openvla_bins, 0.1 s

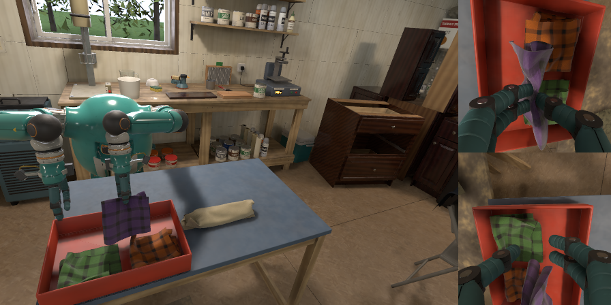R -472 163 706, -1 96 27, -44 -25 86, 36, tips 0 -27 146, 12 26 147, -12 26 147. L -318 143 772, 0 97 25, 44 23 -87, 0, tips 0 8 143, 12 -8 145, -12 -10 145. Base. Camera 689, 11 -88 -46

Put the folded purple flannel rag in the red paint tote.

128 128 128 128 128 128 72 128 128 128 128 128 128 128 128 128 129 132 127 127 128 127 0 128 128 128 128 128 128 128 128 128 128 128 128
